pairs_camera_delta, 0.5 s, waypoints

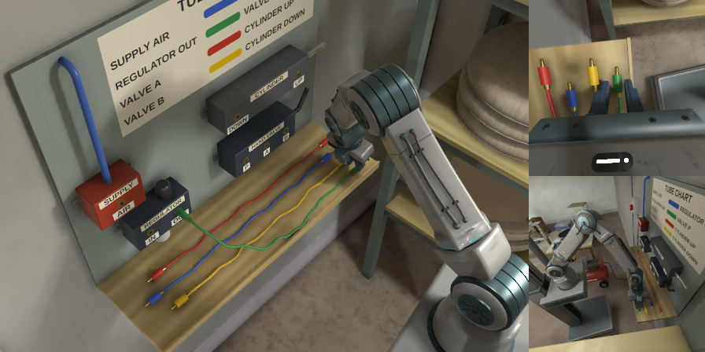R 232 -33 1548, 24 45 86, 71 52 -47, 22. Base. Camera 1179, -1 -66 -75

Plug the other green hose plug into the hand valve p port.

position x=-2 y=+16 z=+20 rotation rx=+0.0 ry=+0.0 rz=-0.4 grip=-1 | base forward=+0 left=+0 turn_left=+0.0
